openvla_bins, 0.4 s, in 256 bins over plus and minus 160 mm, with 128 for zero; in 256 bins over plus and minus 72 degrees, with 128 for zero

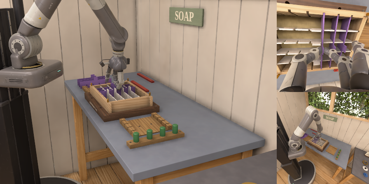R -115 -37 1618, -5 90 44, -39 -42 82, 0, tips 0 -12 175, 30 99 175, 0 9 177, -30 94 177. Base. Camera 575, -2 -95 -31

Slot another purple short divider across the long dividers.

128 134 130 128 128 128 0 128 128 128 128 128 128 128 128 128 128 128 128 128 128 128
